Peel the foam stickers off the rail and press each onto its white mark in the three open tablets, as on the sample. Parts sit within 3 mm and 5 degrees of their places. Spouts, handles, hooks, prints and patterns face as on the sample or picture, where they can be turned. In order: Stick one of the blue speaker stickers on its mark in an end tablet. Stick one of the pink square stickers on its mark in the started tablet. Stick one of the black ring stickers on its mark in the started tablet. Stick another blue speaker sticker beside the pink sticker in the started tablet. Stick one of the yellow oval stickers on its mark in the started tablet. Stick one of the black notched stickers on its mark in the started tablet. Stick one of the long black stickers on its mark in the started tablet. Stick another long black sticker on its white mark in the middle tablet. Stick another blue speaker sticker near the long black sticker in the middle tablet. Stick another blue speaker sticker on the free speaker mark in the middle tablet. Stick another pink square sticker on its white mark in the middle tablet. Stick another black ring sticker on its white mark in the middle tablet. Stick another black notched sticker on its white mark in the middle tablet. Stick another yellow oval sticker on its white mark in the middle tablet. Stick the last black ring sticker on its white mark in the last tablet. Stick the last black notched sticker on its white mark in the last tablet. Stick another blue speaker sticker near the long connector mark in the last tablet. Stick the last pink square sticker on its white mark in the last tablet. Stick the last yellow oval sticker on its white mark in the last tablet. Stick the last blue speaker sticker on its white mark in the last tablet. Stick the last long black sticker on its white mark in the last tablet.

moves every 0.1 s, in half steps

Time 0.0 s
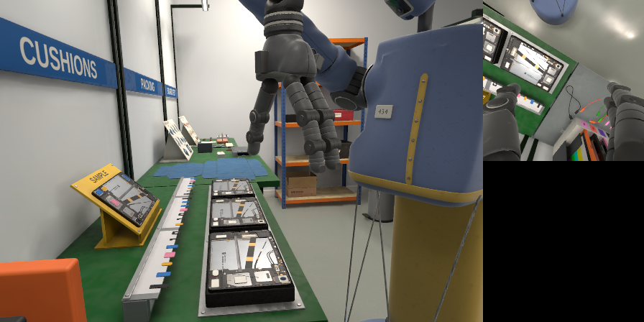C511 R520520375500600500553500415152t500408677i515590678m485590678e505410482

R503498499
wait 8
R504498501500498500500t500501500i500499500m500499500
R497498507500490500500t500509500i500491500m500491500
R488498519500478500500t500512500i500488500m500488500
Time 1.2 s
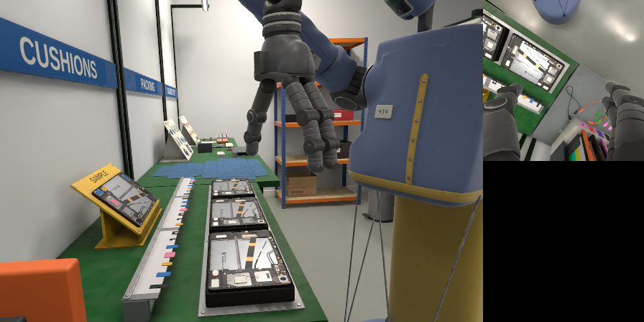C511 R520520376500600500557500418147t500414677i515584679m485584679e505410483

R476498538500460500500t500511499i500489499m500489499
R463498554499440502500t500508499i500490499m500490499
R453496565499426502500t500506500i500489500m500489500e493474560
R448496572502420501500t500506500i500488500m500488500e498470566
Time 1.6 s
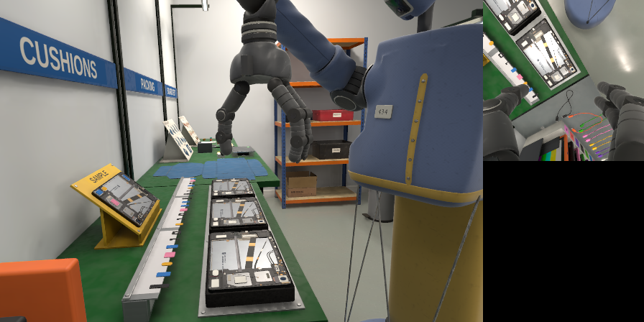C511 R510520389500600500589500455122t500425677i515569678m485569678e503406494

R450496573502416501500t500506500i500488500m500488500e495474567
R448496572500414500500t500507500i500488500m500488500e495476567
R445496573500414500500t500508500i500488500m500488500e499476566
R447498574501416503500t500509500i500488500m500488500e503478564
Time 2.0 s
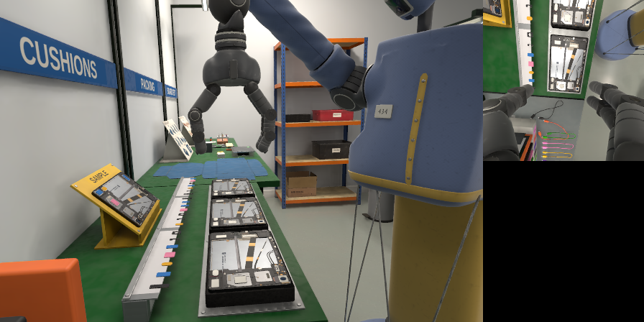C511 R498520406500600500598500519097t500434677i515554678m485554678e502399510

R448496572501418503500t500509500i500488497m500488497e504480560
R450496571502418501500t500509500i500488491m500488491e506480556
R450498571502418501500t500510500i500487484m500487484e508482555
R450498571501418503500t500510500i500488486m500488486e509482553
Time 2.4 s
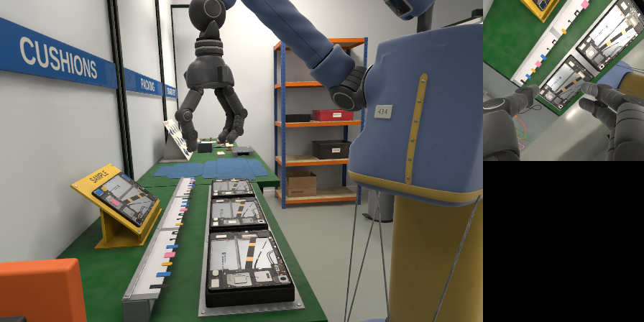C511 R486520422500600500567500574068t500446677i515537665m485537665e504394524

R450496571501418503500t500511494i500489491m500489491e511482549
R449494570502420501500t500512488i500490497m500490497e511484548
R449496570502420501500t500512484i500488499m500488499e513486544
R449498570502418501500t500512488i500490500m500490500e514484540
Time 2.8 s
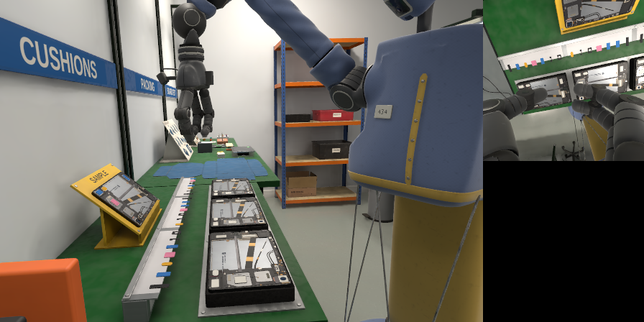C511 R474520438500600500510500599038t500463663i515523660m485523660e507390536

R451496569500418500500t500509493i500495500m500495500
R455496564499424502500t500507498i500497500m500497500e492510548
R459498559501434503500t500505500e468536558
R470500544502450501500t500505500e462542547
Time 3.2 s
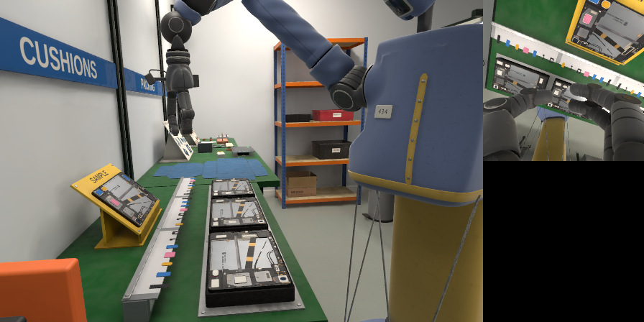C511 R464520452500600499457501590025t500472659i515519660m485519660e506392548

R483498526502468501500t500507500i500499500m500499500e469536529
R496496509t500506500e482522512
R502496501502496501500t500506500
Rt500501499i500498499m500498499
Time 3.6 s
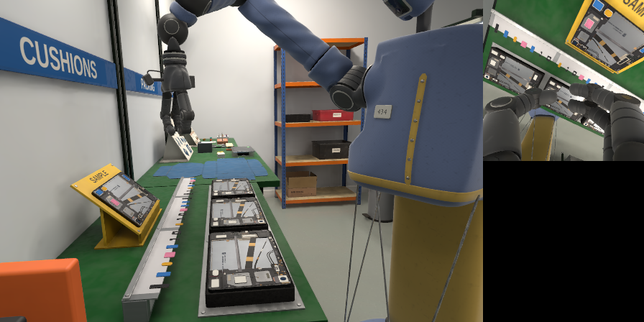C511 R462519454500600500448500585017t500479659i515518660m485518660e502396552

Rt500502500i500500501m500500501
Ri500500501m500500501
Ri500501500m500501500
R504496500
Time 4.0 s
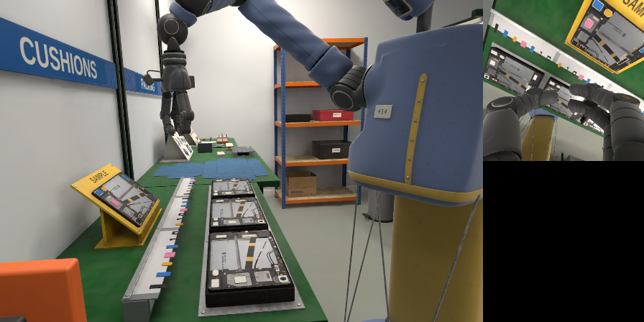C511 R462520454500600500448500585016t500480659i515518660m485518660e502396552

R507494498
hold
hold
R503498499
hold
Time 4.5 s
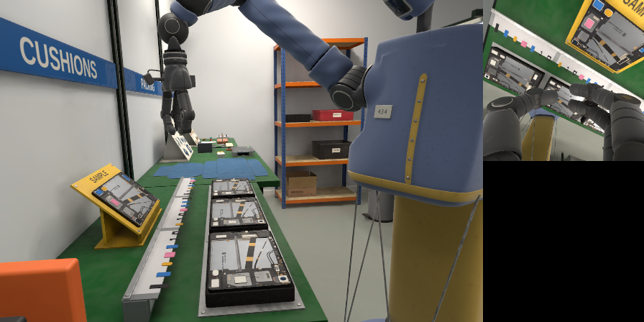C511 R462519454500600500448500585016t500480659i515519660m485519660e502396552

B500502497
B501508487
B502518473
B504527458
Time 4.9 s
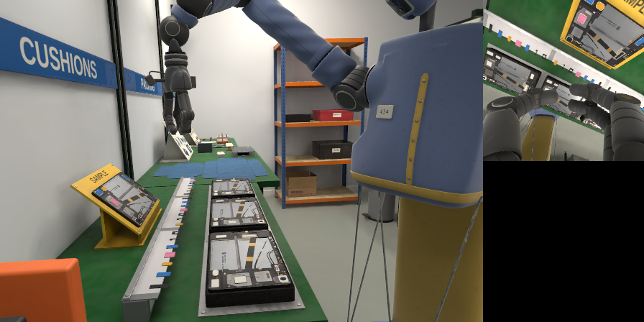C511 R462520461500600500453500588016t500480659i515519660m485519660e507396554

B505535446
B506540438
B507544433
B507545431
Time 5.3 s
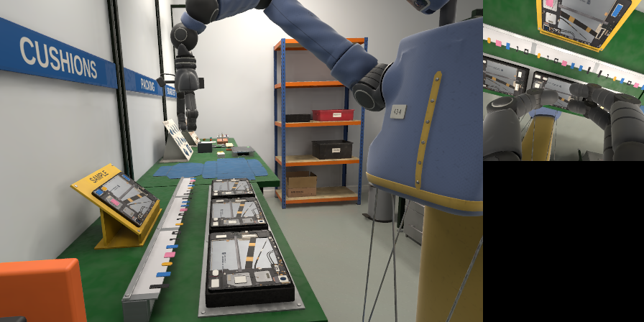C511 R465519481500600500471500596016t500480659i515519660m485519660e526396564

B506543433
B506539438
B505534447
B503527459
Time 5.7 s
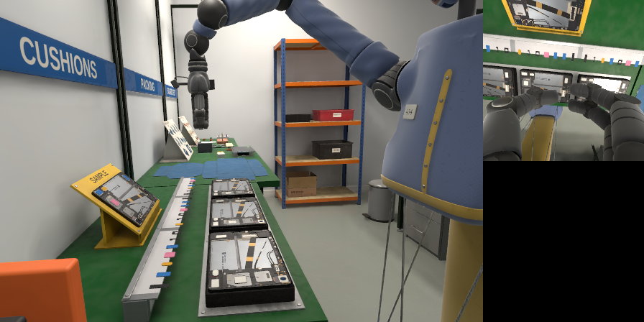C511 R471519499500600500489500599016t500480659i515519660m485519660e547396571

B502518473
B501508488
hold
hold
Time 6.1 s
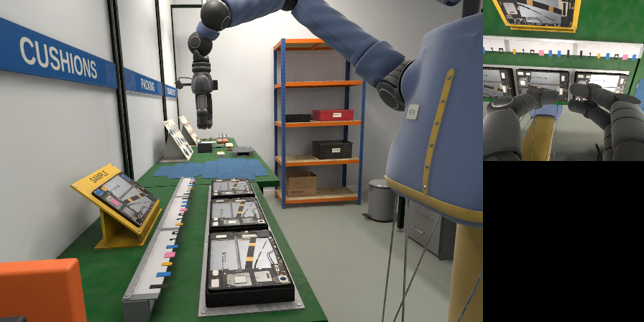C511 R472519503500600500492500600016t500480659i515519660m485519660e553396571

hold
hold
R499504508e488524519
R494516526e479548541
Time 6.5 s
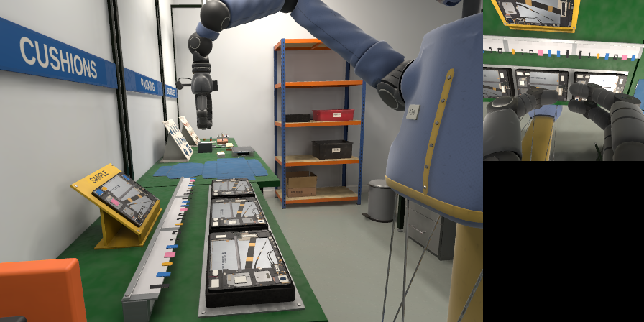C511 R472520504500600500492500600016t500480659i515519660m485519660e552398573

R484536552e470576564
R477552575e469594574
R471564594501500498500e480584567
R468568603e486580561
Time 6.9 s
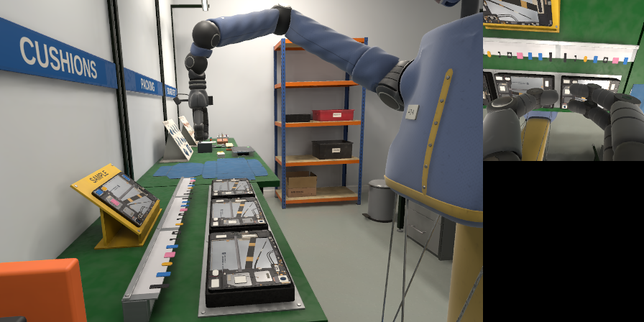C511 R466533522501600500492500600016t500480659i515519660m485519660e547415587

R467570605e490580558
R466574607502498501500e492570546
R466572607502498501500e492568542
R465572609502500501500e491578544
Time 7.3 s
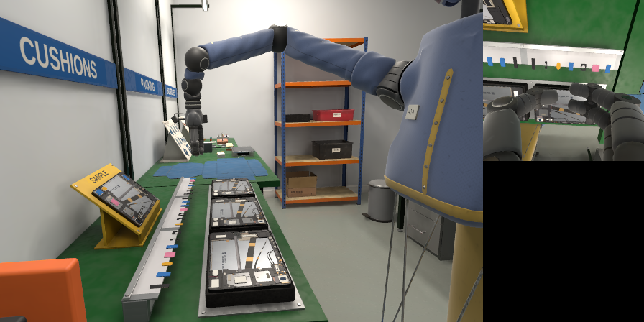C511 R457550546502600500491501600016t500480659i515519660m485519660e546430599

R465572609502500501500
R466572607
R469562595502500501500e488558519
R474552582e488564519
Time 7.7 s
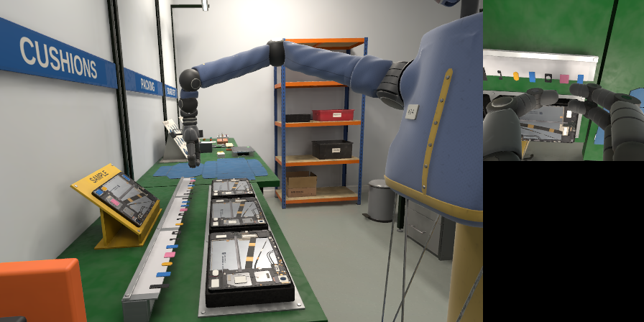C511 R450566569504600500491501600016t500480659i515519660m485519660e545444606

R482536557
R489520532
R496504511
hold
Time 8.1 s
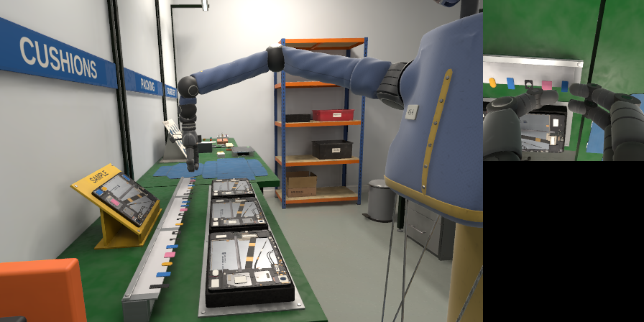C511 R448570576503600500491500600016t500480659i515519660m485519660e545450608

R503496499502500501500
hold
R501498498
R501504498
R500510500
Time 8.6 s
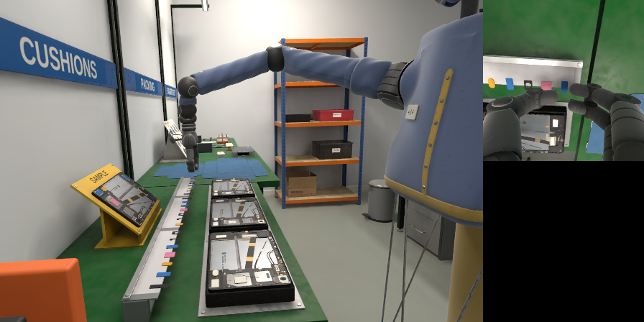C511 R447571576503600500491500600016t500480659i515519660m485519660e544450608

R500518500
R500524500
R501522498
R501516498502498501500
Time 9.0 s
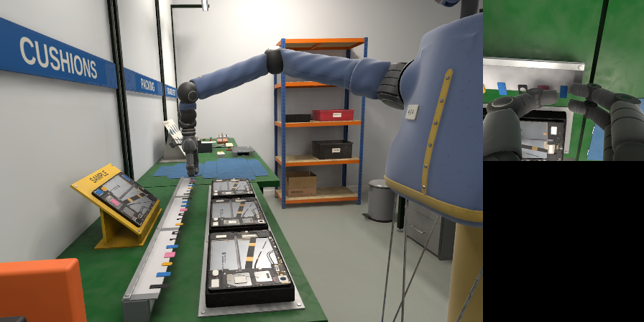C511 R447576576503600501491500600016t500480659i515519660m485519660e543453607

R503508499
R503504499500500500500
hold
hold
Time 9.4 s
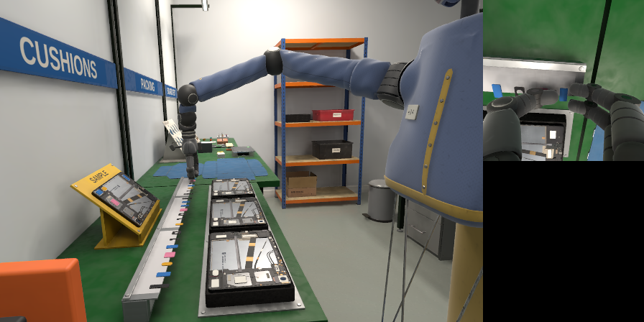C511 R447579576503600501490499600016t500480659i515519660m485519660e542454607

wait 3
R503494497
hold
hold
R503496499
hold
hold
R503498499
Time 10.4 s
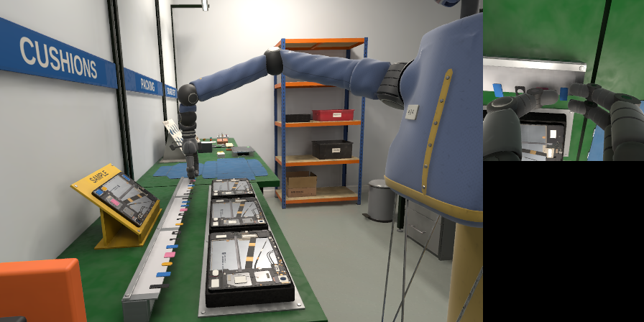C511 R447578576503600501490499600016t500480659i515519660m485519660e543453607

R503500499
R503500499
hold
hold
R501498498
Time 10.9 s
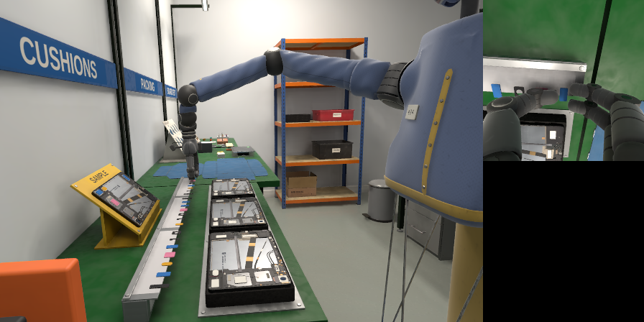C511 R447579576503600501490499600016t500480659i515519660m485519660e542454607

R501500498
R503500499
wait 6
R503500499
hold
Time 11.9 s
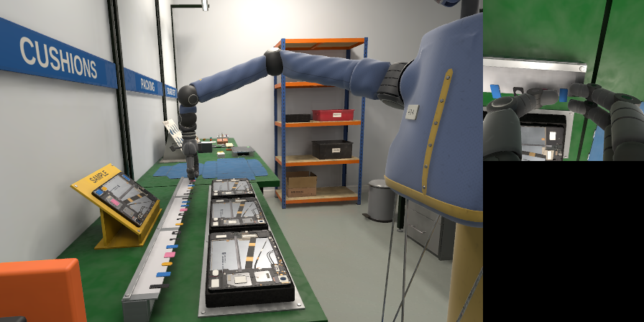C511 R447579577503600501490499600016t500480658i515518659m485519660e542454607

Rt500499500
hold
Ri500500501
R503500497
R503502497t500500501e494516500
Re492518499
R503504499
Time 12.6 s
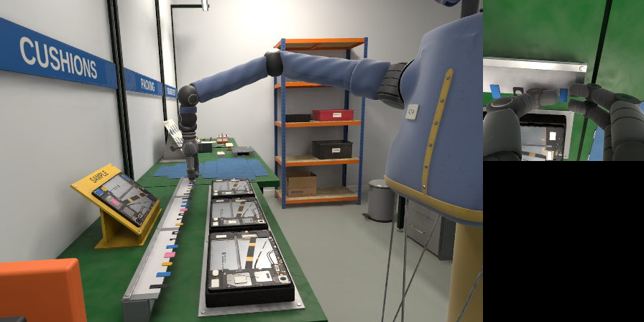C511 R447579577503600501490499600016t500480658i515518659m485519660e543455608

hold
hold
R503500499i500500502
R505498498
R507498498t500499501i500501502
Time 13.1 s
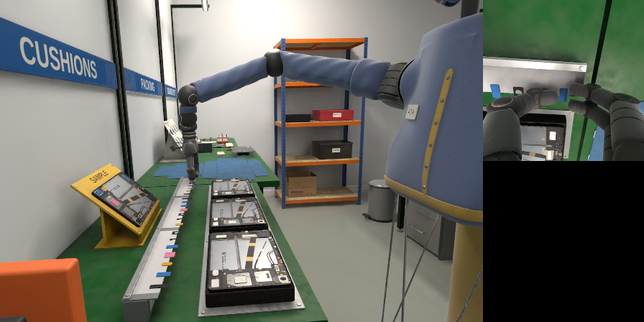C511 R447579577503600501490499600015t500480659i515518660m485519660e543455608

R507502498
hold
hold
Rt500505500i500495500m500495500
hold
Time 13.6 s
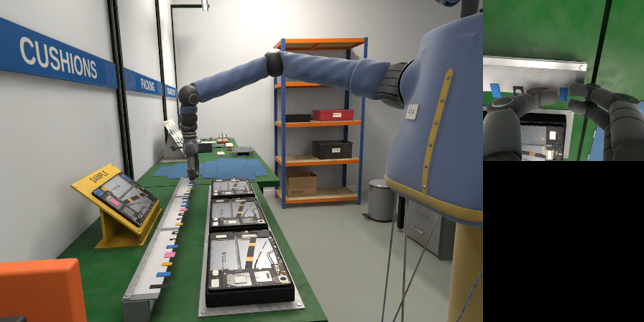C511 R447579577503600501490499600014t500481659i515517660m485518660e543455609

Ri500495500m500495500
R503500499t500503500i500500501m500495500
Rt500498500m500495500
Rt500500499i500499499m500499499
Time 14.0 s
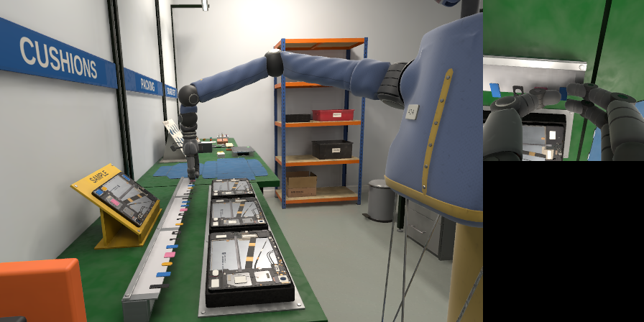C511 R448579577503600501490499600007t500484659i515514660m485513661e543455608

R503500497
Rt500502500i500499500m500499499
R503494497
R503486497m500498499
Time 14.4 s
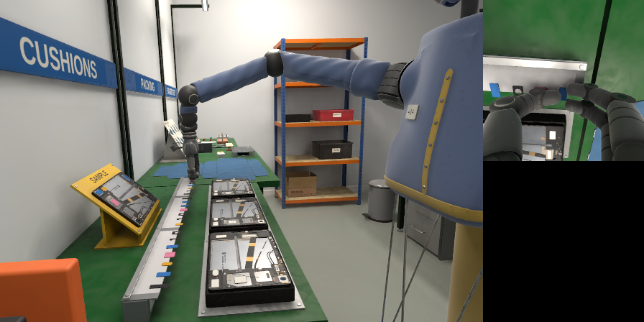C511 R448579577503600501490499600007t500484658i515514660m485513660e543455608

R510478497i500498500
R523472496t500502499
R549472496
R578478494499500502500
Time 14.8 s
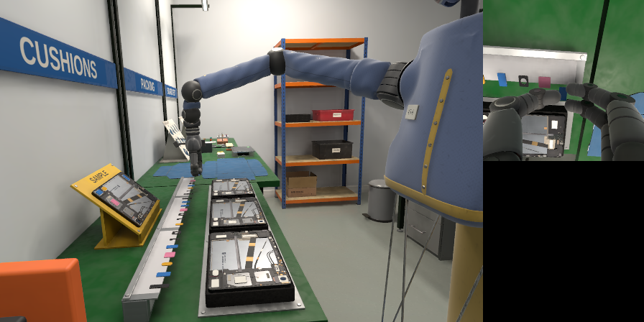C511 R453575576503600501491499600007t500484659i515513660m485513660e548453612

R595484493499500504500
R601488490
R585492491500500500500e556510544
R557496492500500500500e533506524
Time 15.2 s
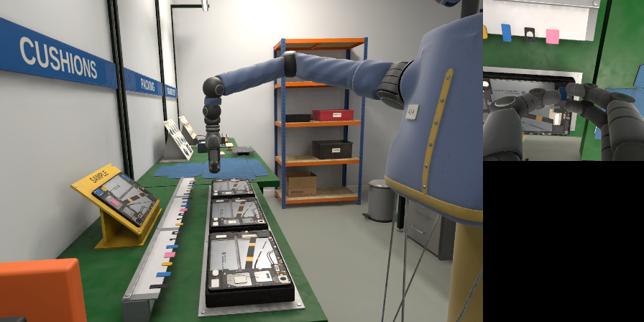C511 R473572575500600501490499600007t500484659i515513660m485513660e564455625

R530498495
hold
R503496499
R503496499
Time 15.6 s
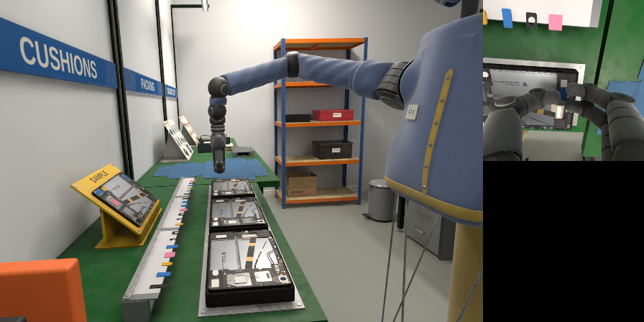C511 R477573575500600501490499600007t500484659i515513660m485513660e566455627

hold
hold
R501508498
R500522500
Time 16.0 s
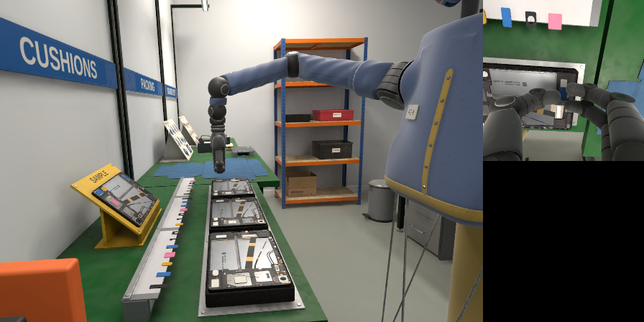C511 R477573575500600501490499600007t500484659i515513660m485513660e566456627

R500528500
R500528500499502502500
R500522500
R501514498
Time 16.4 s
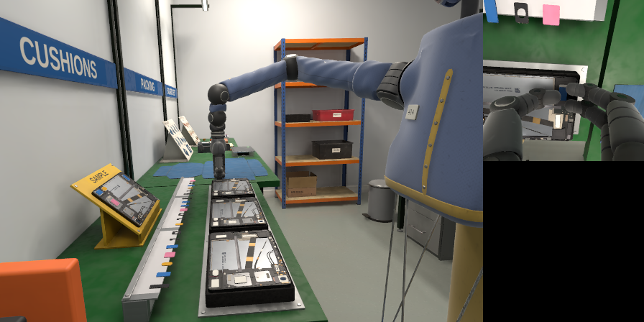C511 R476580575500600500491500600007t500484659i515513660m485513660e565459627

R503508499
R503506499
hold
hold
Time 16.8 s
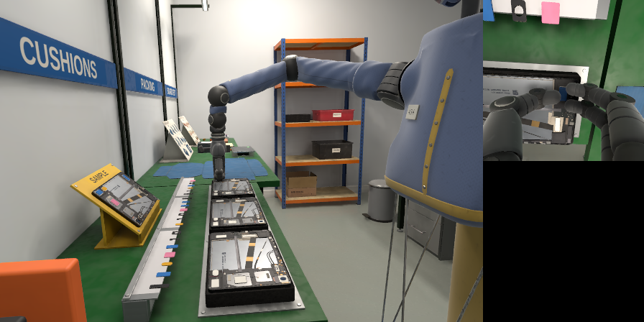C511 R476581575499600500491500600007t500484659i515513660m485513660e565459627

R503500499t500501500i500499500m500499500
Rt500501500i500499500m500500501
R503498499t500498500i500502500m500502500
R503496499t500497500i500503500m500503500
R503492499t500496500i500504500m500504500
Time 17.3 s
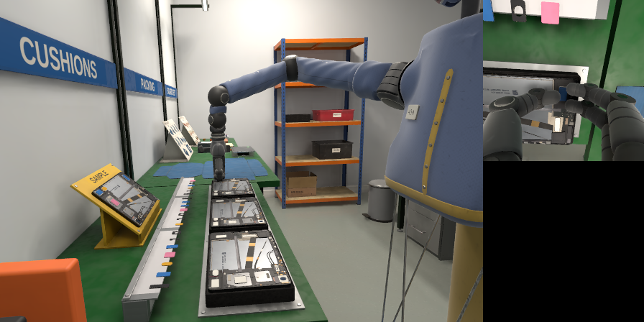C511 R476581575499600500491500600009t500483658i515514660m485514660e565459627

R503488497
R503488497i500503500m500503500
hold
Rm500501500
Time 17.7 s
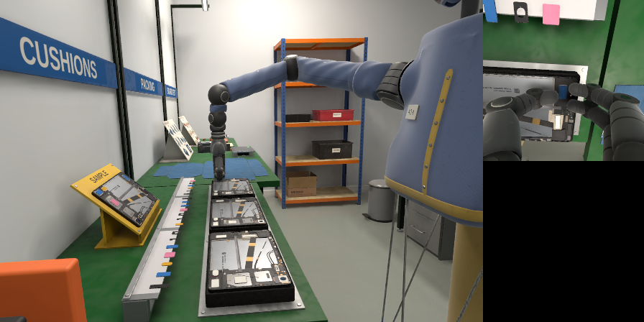C511 R477580575499600500491500600016t500480658i515518660m485518660e565459627

hold
Rt500505500i500495500m500496500
Rm500495500
Rt500505500i500495500m500495500
Rt500504500i500495500m500495500
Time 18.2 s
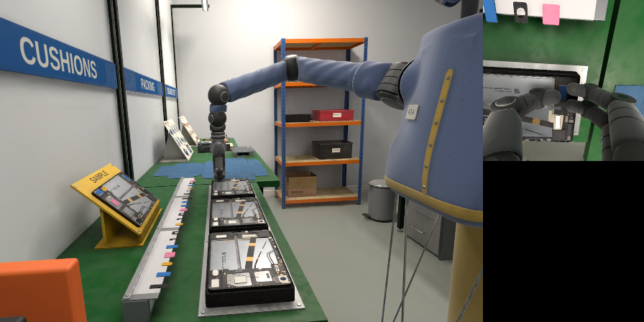C511 R477580575500600500491500600007t500485658i515514660m485514660e565459627

Rt500503500i500495500m500495500
Rt500503500i500495500m500495500
Rt500504500i500496500m500495500
R501498498t500504500m500497500
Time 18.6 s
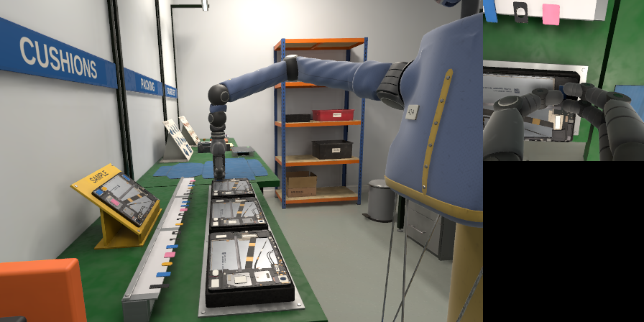C511 R477580575500600500491500600000t500489659i515508660m485508660e565459627

Rt500500499i500499499m500499499
R503498499t500501499i500498499m500498499
R503500499i500498499
R503504499
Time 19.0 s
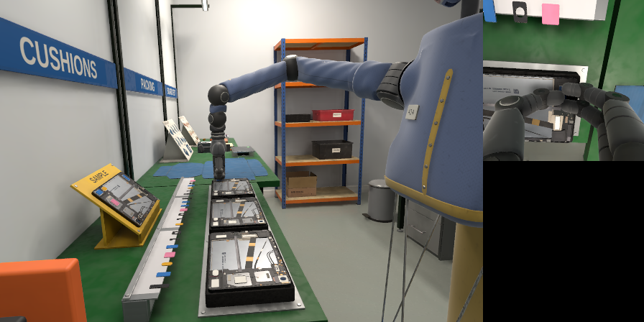C511 R476581575500600500491500600000t500490658i515506660m485506659e565459627

R503508499
R501514496
R503520499
R503520499
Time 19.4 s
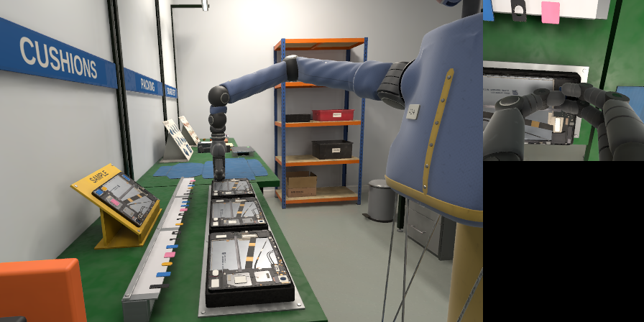C511 R476582575499600500491500600000t500491657i515506658m485506658e565460627

hold
hold
R503500499t500499501i500501501m500501501
R501484498501502498500t500494502i500507502m500507502
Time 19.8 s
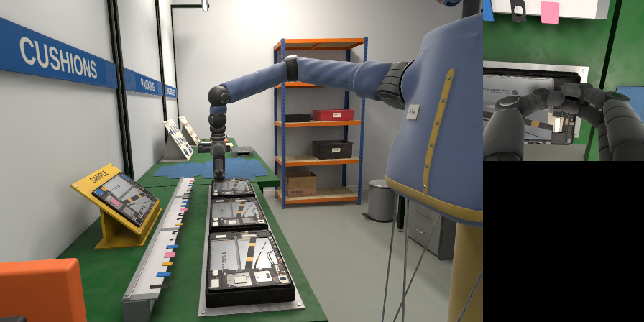C511 R476581575500600500491500600000t500490657i515506659m485506659e565460627

R495474496500510500500t500488502i500514502m500514502
R488468491500524500500t500487501i500515501m500515501
R477472489500546500500
R461478485500568500500t500496500
